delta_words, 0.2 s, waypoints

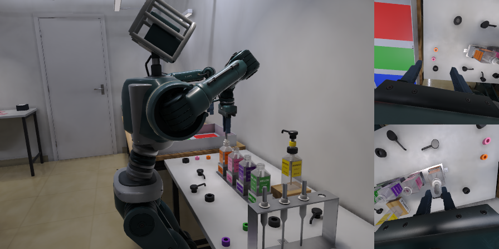R 175 303 1257, 0 100 0, -20 0 98, 26. L 117 250 1488, 0 100 1, 12 1 -99, 70. Base. Camera 524, -1 21 98, 100 4 0

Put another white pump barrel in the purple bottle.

R right 10 up 50 near 20 tipaway 0 L down 1 tipaway 0 open 1 B500500500
